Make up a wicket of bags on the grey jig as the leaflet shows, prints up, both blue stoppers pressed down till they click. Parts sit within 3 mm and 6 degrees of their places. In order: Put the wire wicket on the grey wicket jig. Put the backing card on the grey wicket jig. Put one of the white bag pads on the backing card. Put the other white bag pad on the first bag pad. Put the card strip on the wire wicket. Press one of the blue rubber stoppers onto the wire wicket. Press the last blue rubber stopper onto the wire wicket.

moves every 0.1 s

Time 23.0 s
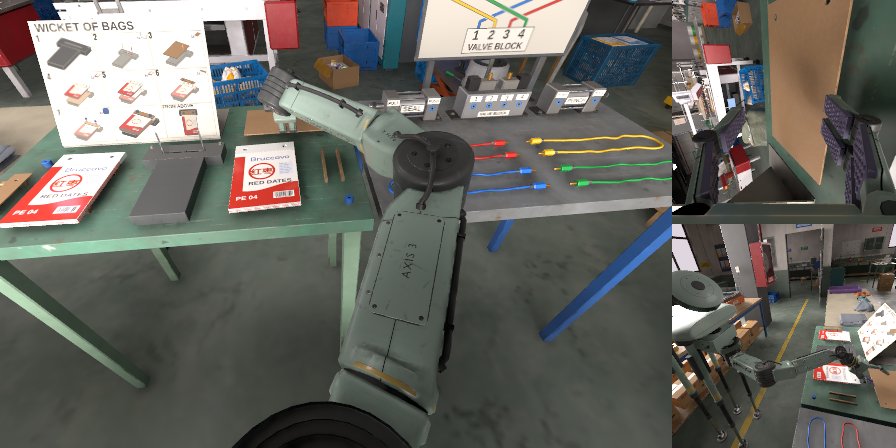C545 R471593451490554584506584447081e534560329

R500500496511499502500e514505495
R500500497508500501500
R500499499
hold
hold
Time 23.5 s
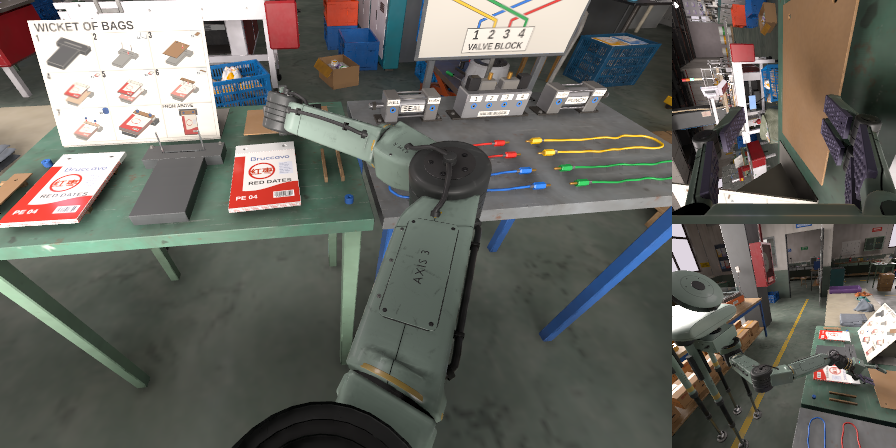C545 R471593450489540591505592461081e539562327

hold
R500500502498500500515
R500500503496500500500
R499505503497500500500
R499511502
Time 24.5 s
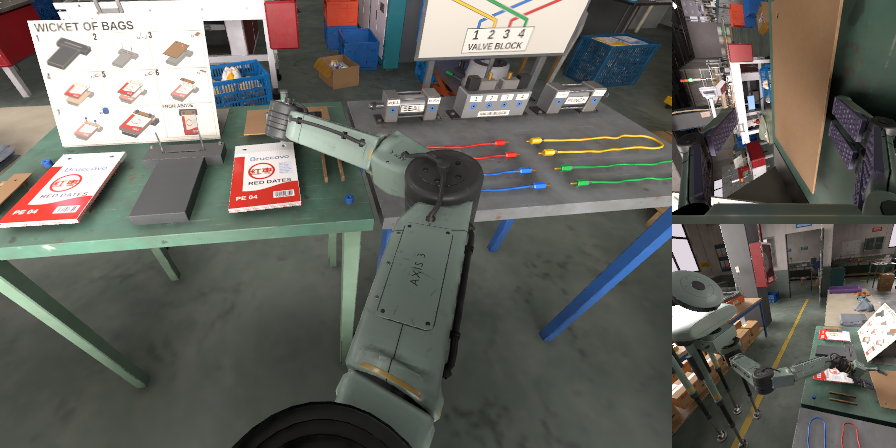C545 R471598451489539591504592461096e538566328

R500500502508500501500
R499500502508500501500
R500500502508500501500
R500500502508500501500
R500501503508500501500
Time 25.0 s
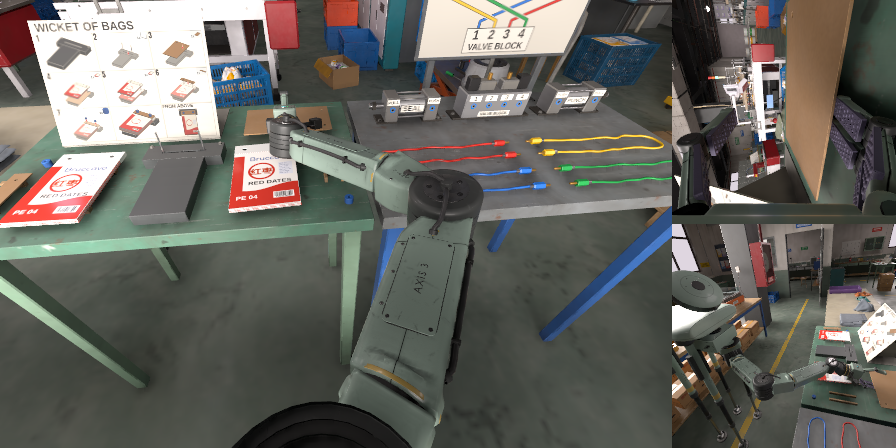C545 R471597452488525596503597476095e540573328

R499501504506500501500
R500501505504500501460
R500502502501500501460
R500502497500500500460e502498499
R500500496500500500460
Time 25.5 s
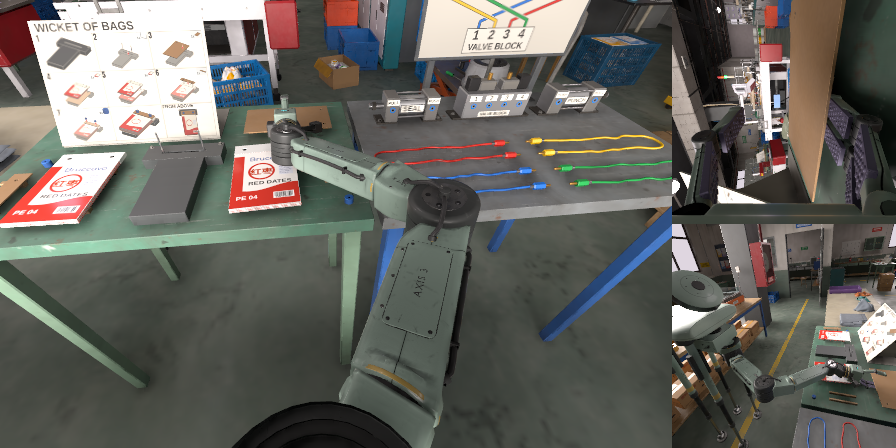C545 R471598453488520597502598480077e540578328

R501500497499500500460
R501502498498500500460
R500502498499500500460
R500502498499500500460
R500502499499500499460
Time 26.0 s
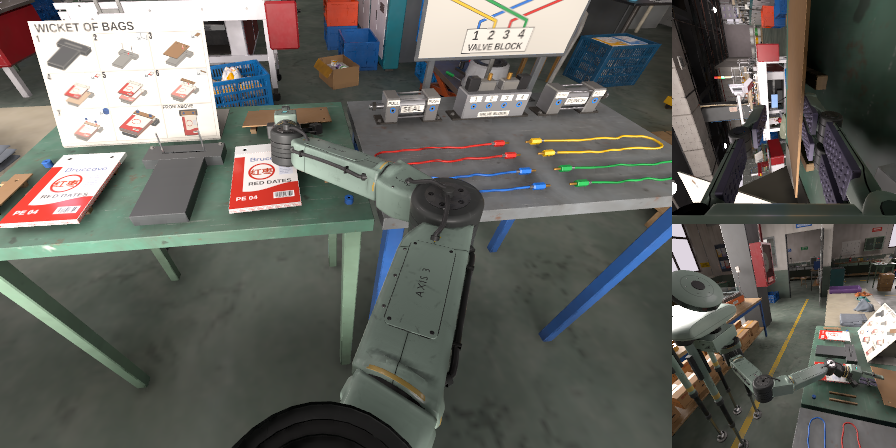C545 R471599451488522597502597478037e541577328

R500502500499500499463
R500503500499500500500
R500503500499500500500
R500503500498500500500
hold
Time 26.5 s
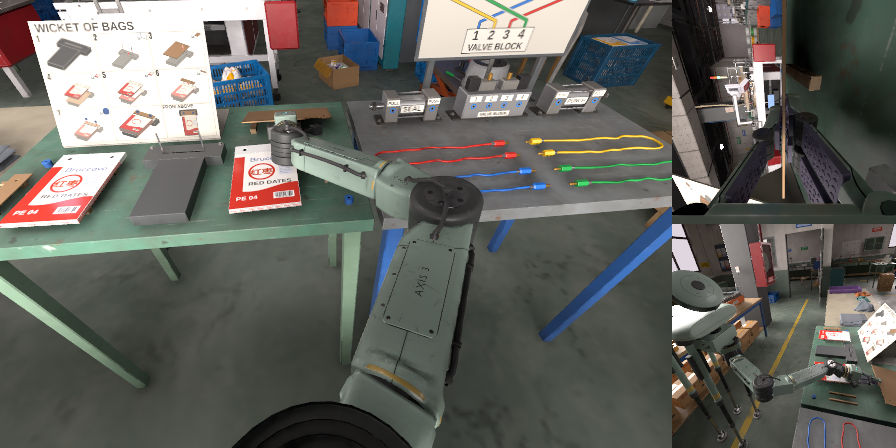C545 R471601451488525596503597475003e541576328

hold
hold
R500486500503500500500
R502471499507498501500
R511465493507490502500
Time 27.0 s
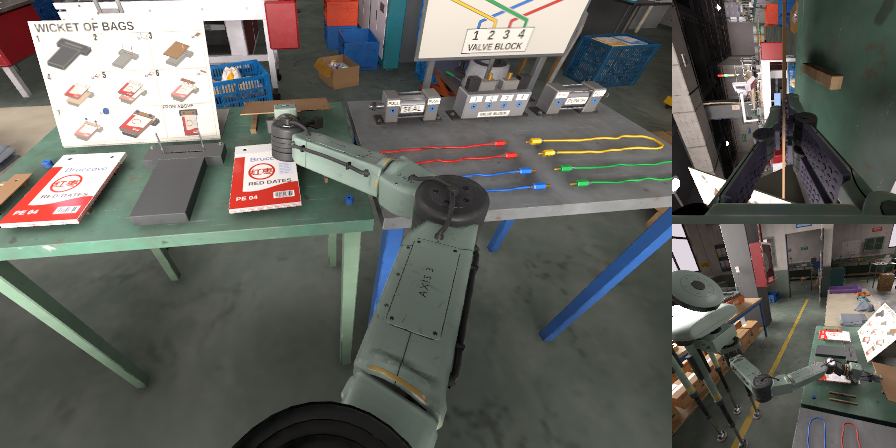C545 R471593451484519597503598481002e542575327

R519466485506480503500e542486474
R517474476504472503500e544479468
R508482468503468502500
R493488463502467502500
R481492459501467502500
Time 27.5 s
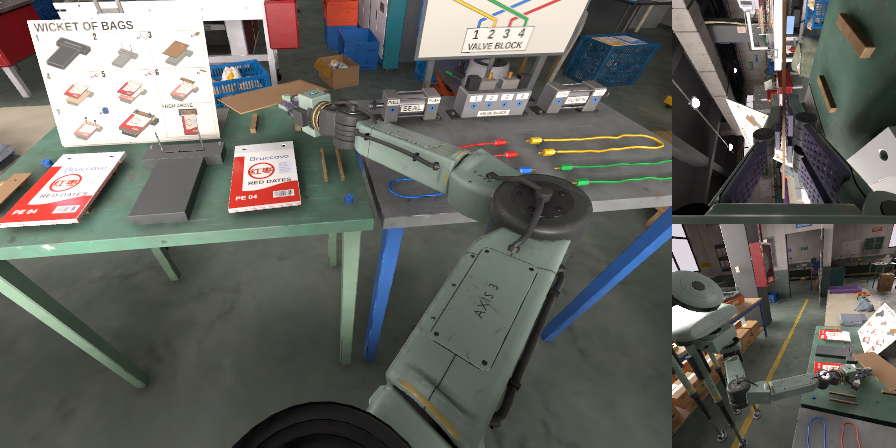C545 R475581437441512580505599489002e560565313

R472494455501466501500
R465496453501466501500
R459499453501467502500
R454501455501467502500
R450505460501469502500
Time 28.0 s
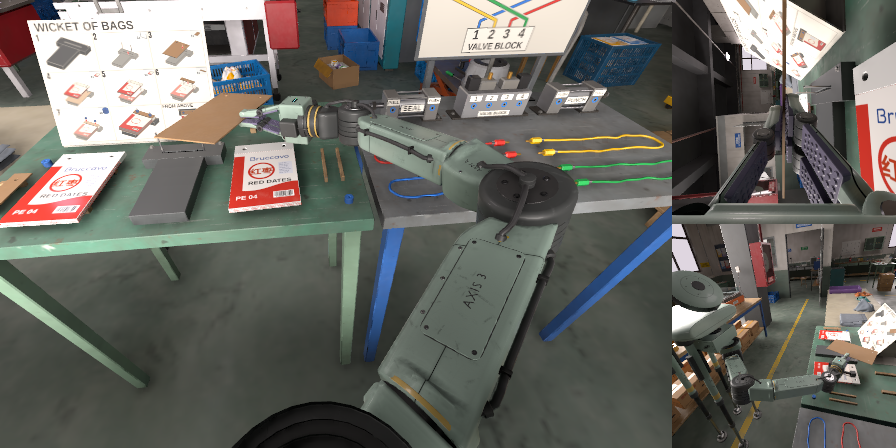C545 R453579411404508526507600496002e557562315

R445508463501471502500e463509529
R447510470501476501500
R454510476501481501500
R470513485501487501500
R486516494500494500500
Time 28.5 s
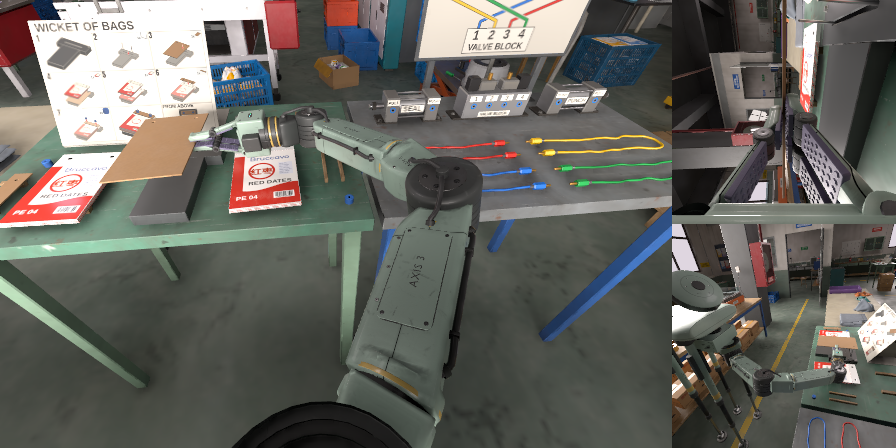C545 R430586398401506490506600500002e539568328

R496511498
hold
hold
hold
R503502499500499501500
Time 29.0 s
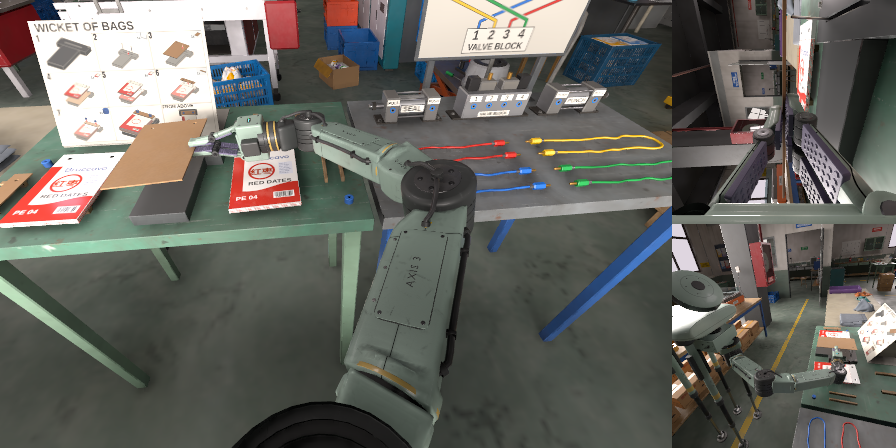C545 R429588398401506490506600500002e538570329

R505505498
R504506499
R501506499
R500507500
R500508500501500499500
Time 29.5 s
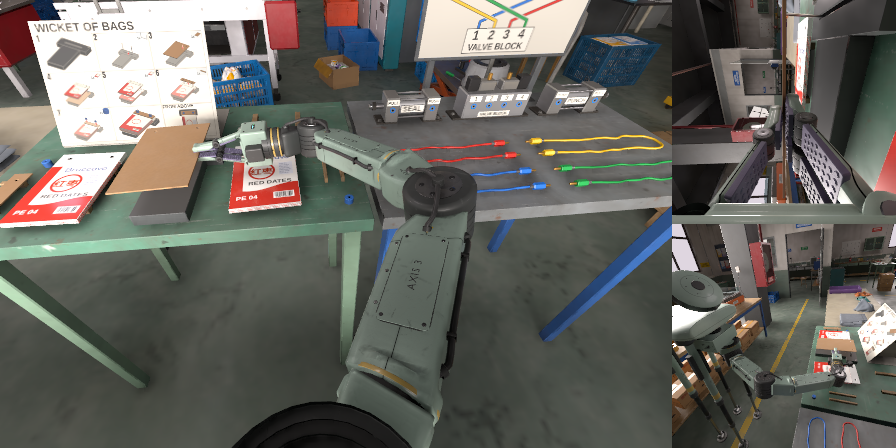C545 R431591397401505489505600501002e539573329

R500510499500500497500
R500512498500500495500
R500515498500500493500
R500514498501500492500
R500510499
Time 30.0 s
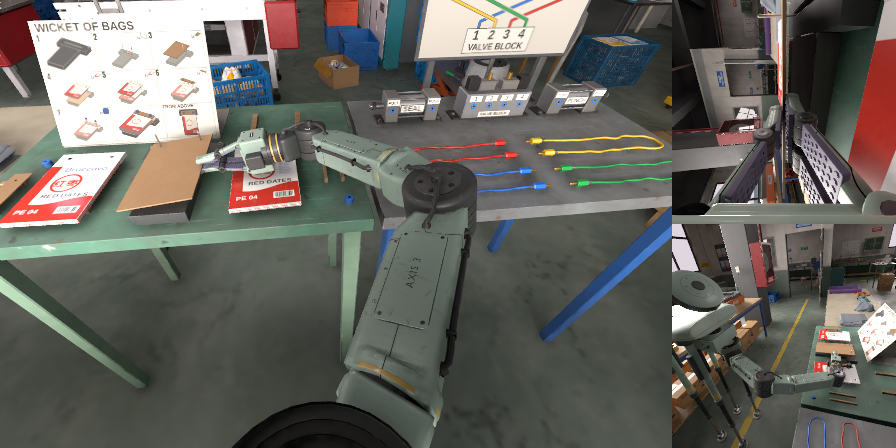C545 R431598397402515489515599502002e539571328

hold
hold
hold
R501498499499500497514
R501497499500500495517
R500498500500500493500e495482500
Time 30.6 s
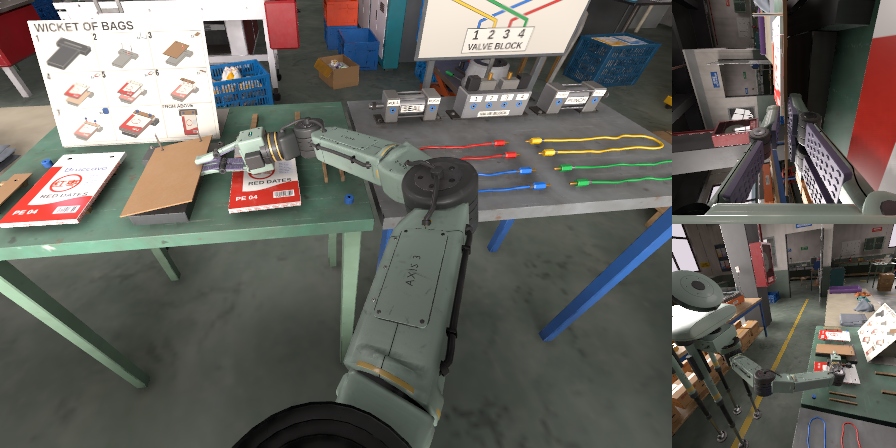C545 R431598396402518489518598502008e539568328

R498501500500500492516
R498503500501500492500
R499506500501500492500
R499506500501500492500
R499506500501500492500
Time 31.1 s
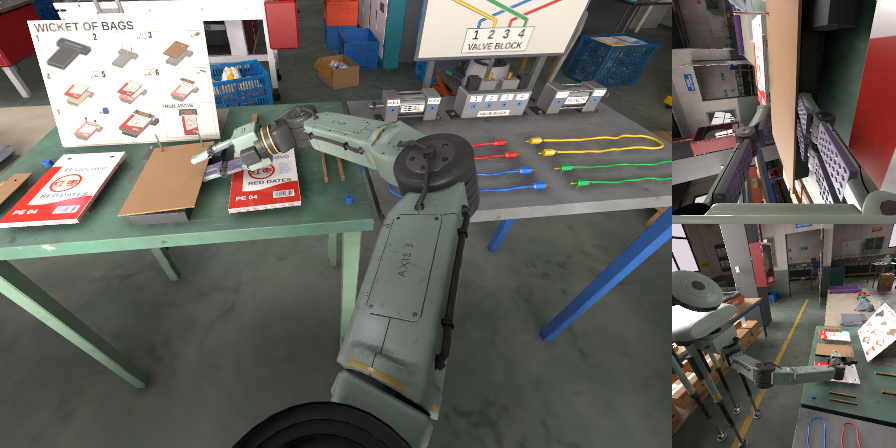C545 R430600396406534490533594503028e535560328

R499506500501500491500
R500505500501500491500
R507498501
R513490501
R514484502e505488494
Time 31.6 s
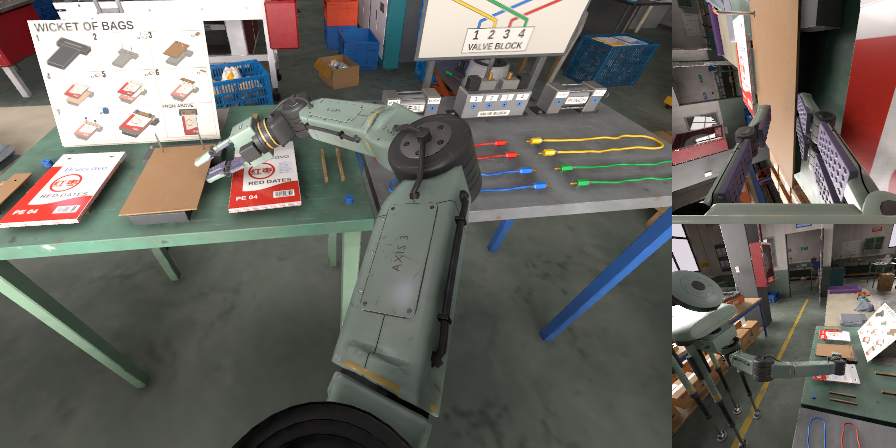C545 R432600397411544490544590504028e534554327

R511482500500501500506
R515486494501508501500
R522493489502516502500e544487472
R524496488503522503500e551490464
R521497488503526504500
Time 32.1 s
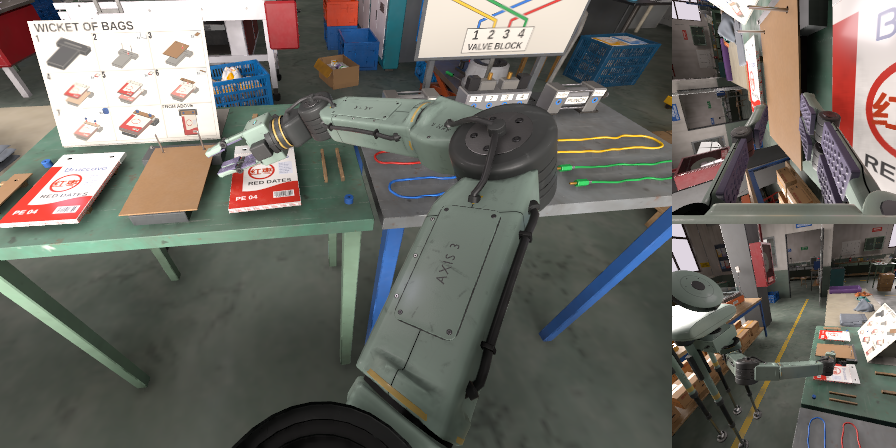C545 R441594394410542507542591499034e550546315

R519498489503528505500
R519499491503529505500
R518499492503529504500
R517499492503529504500
R517499492503529504500e517514489
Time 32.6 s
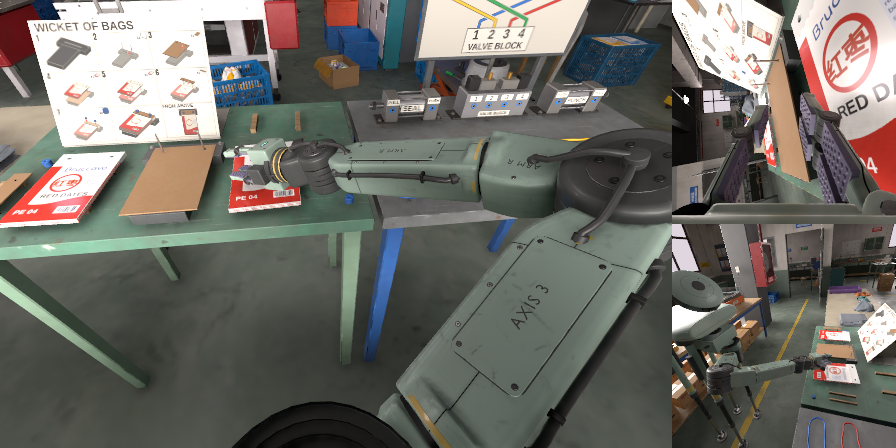C545 R451593388424534555530594484034e566545299

R518499492503529504500e511518497
R518499493503528504500e503516505
R517499493504529504500e494514515
R516499493504528504500e487511522
R515499493503525504500e482508524
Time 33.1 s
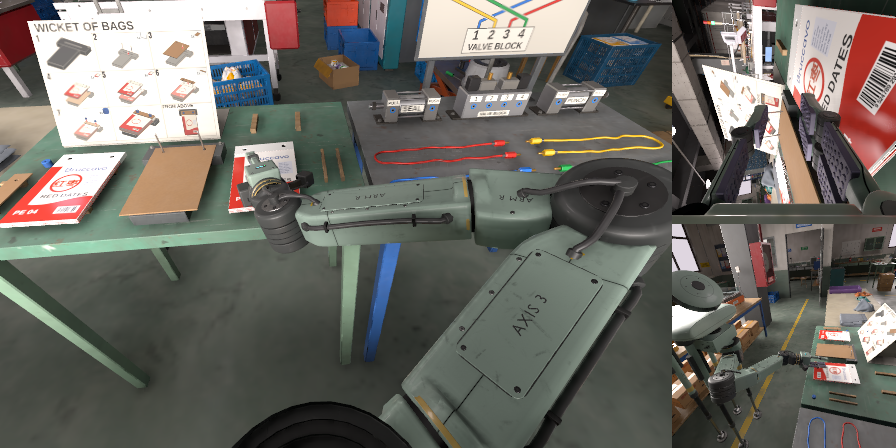C545 R461592383462524589512597479034e566553303

R511499495502519503500
R507500497501514502500
R504500499501508501500
hold
hold
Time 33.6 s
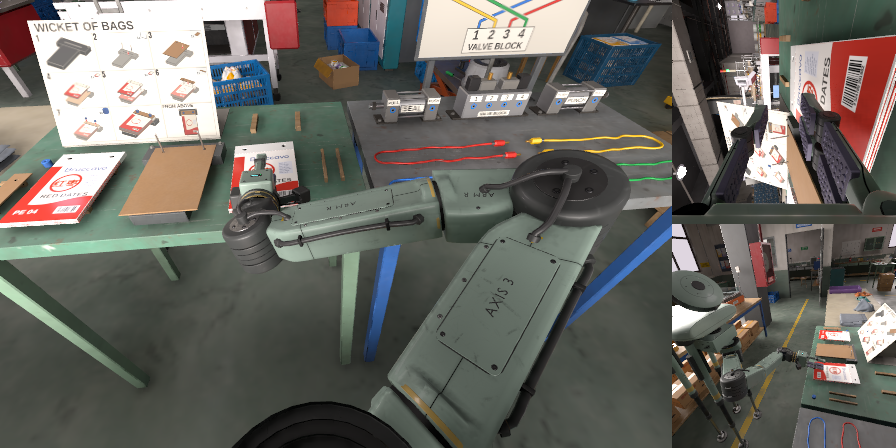C545 R466592380486520597502598480034e561555309

hold
hold
hold
R499500501
hold
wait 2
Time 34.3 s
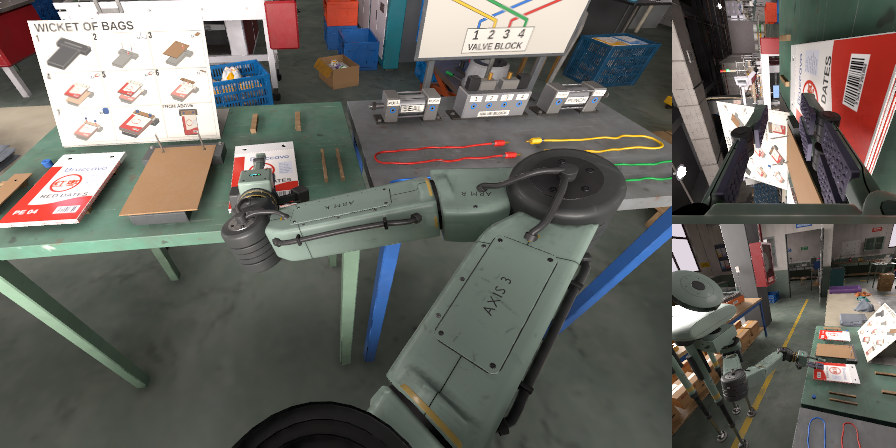C545 R466592381486520597502598480034e561555310

B495500500
B483500500
B468501500
B459501500
R500499499 B459501500
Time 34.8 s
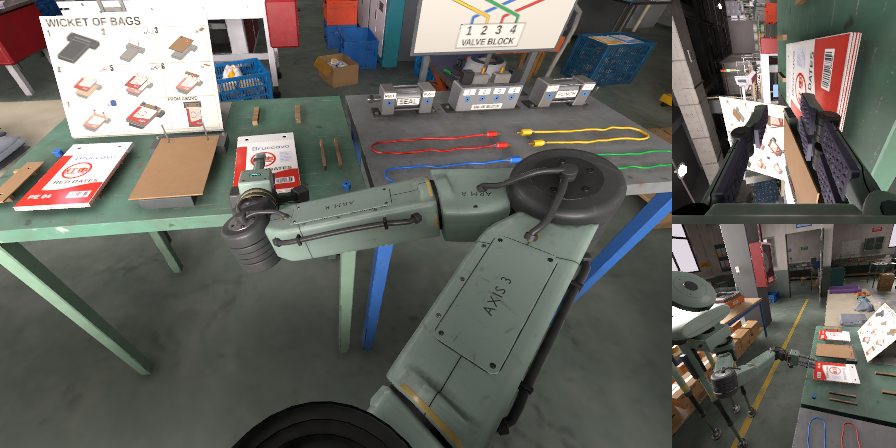C545 R466592381486520597502598480034e561555312

B470500500
hold
hold
hold
hold
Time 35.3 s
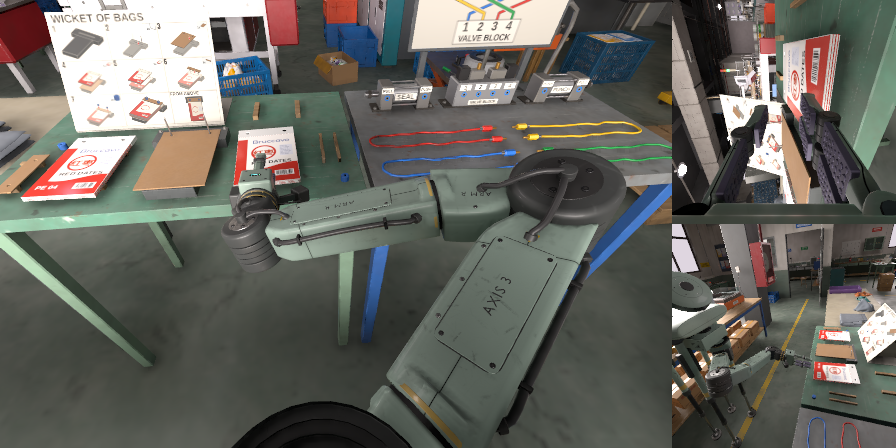C545 R466592381486520597502598480034e561555309

hold
hold
hold
hold
R500508502
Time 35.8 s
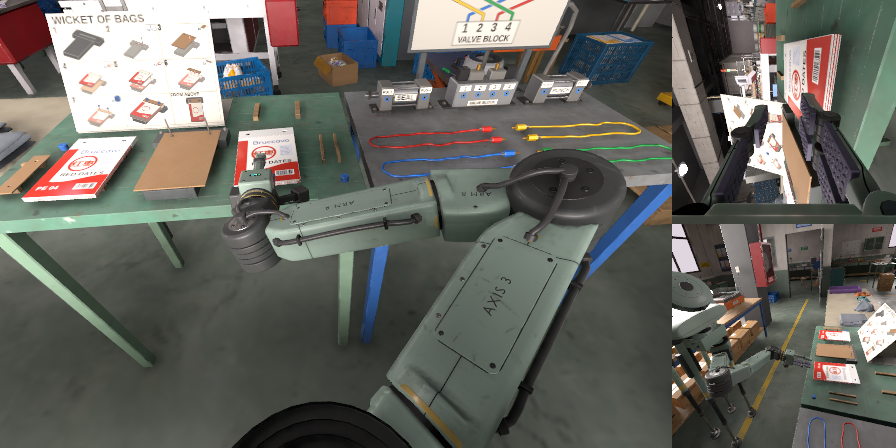C545 R466592381486520597502598480034e561555310

R499516504500499500500
R499521505
R500523505
R500520505500499499500e499511504
R499515504e499506503
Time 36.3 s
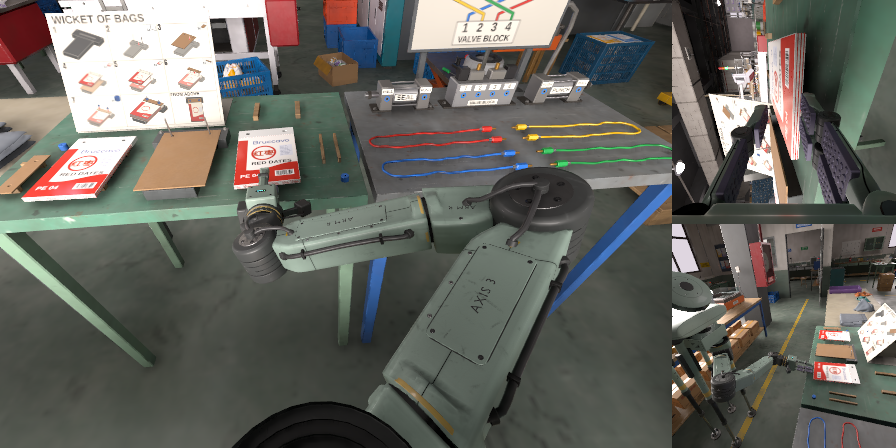C545 R466603384485520597503598480034e560562312

R499508503e497504503
R499503503500500500500e498501502
R500500504
R499500507
R499500508
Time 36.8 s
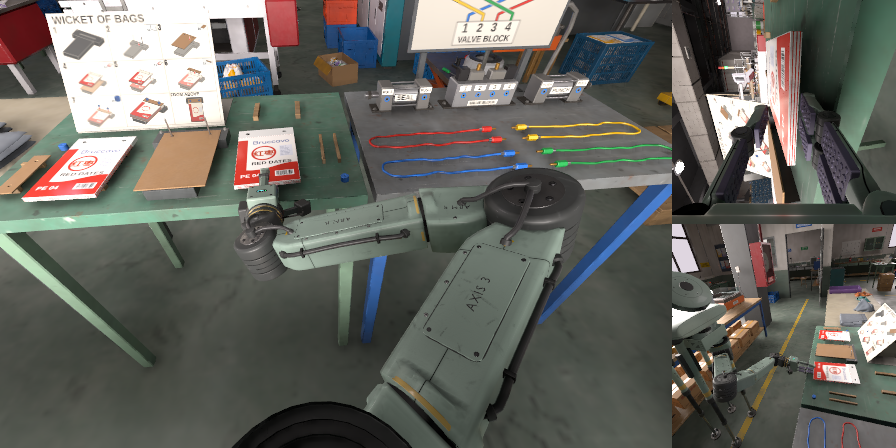C545 R465604386485520597503598480034e559563314

R499500507
R499500507
R499500507501500500466
R499499505503500501500
R499498501505500501500
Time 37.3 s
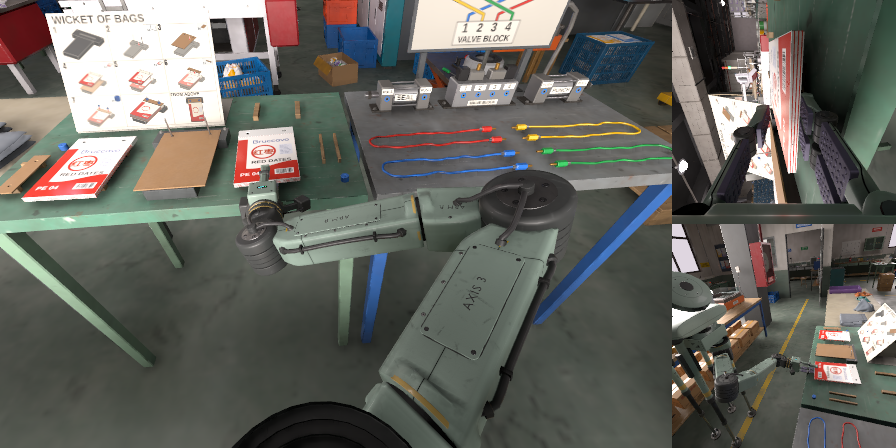C545 R465604389485517597503599483027e559564314

R499496500506500501500
R500494500506500501500
hold
hold
hold
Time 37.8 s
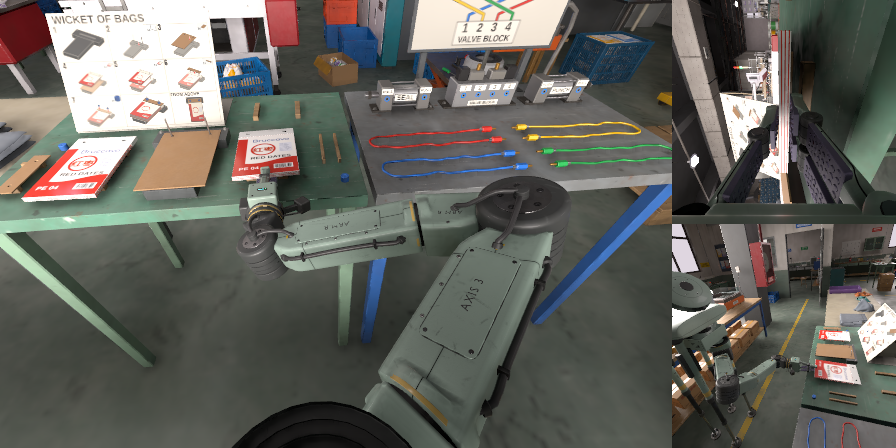C545 R465603389485511598502599489010e559567315

hold
R500488500502500500500e499492499
R498475500503500500500e499486498
R489466498504500501500e491485503
R477463496506501501500e481487512
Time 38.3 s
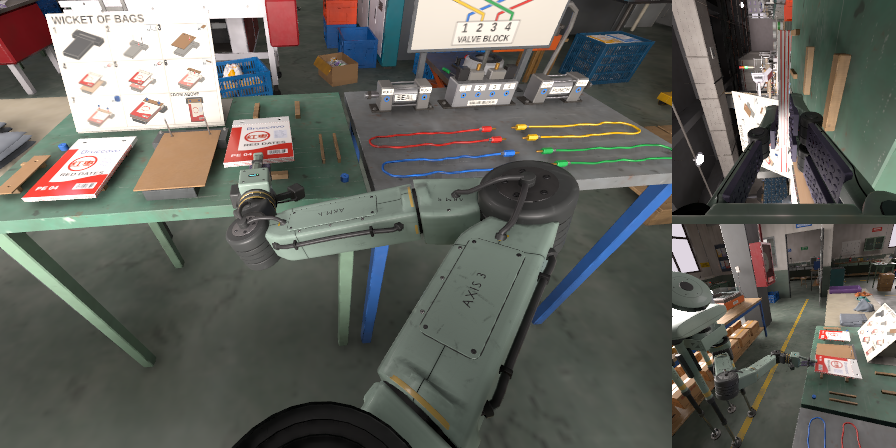C545 R461592389485507599501600493010e557561315

R463471495506502501500e465494524
R451479493505502501500e452500531
R445489492504502501500e445505532
R444496491e442507527
R444500491503500500500e442508522
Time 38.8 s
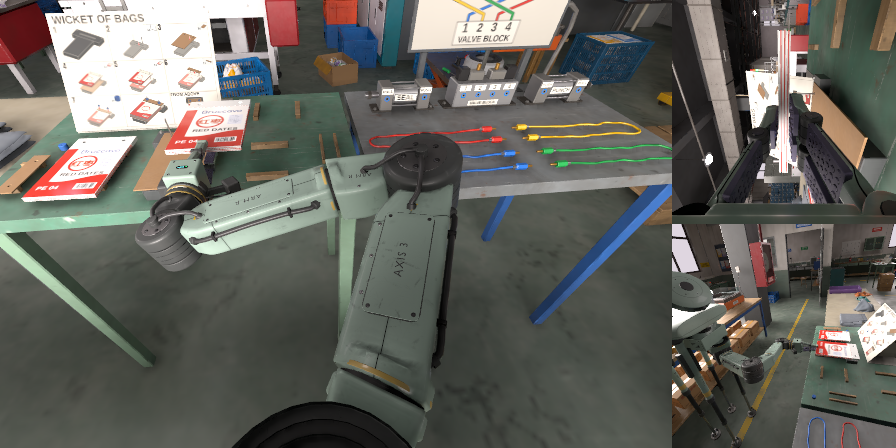C545 R433584385489501599500600499010e531561330

R445501491503500500500e441508517
R451502491502501500500e448508512
R459503493e458509507
R474508496e472506503
R490512498
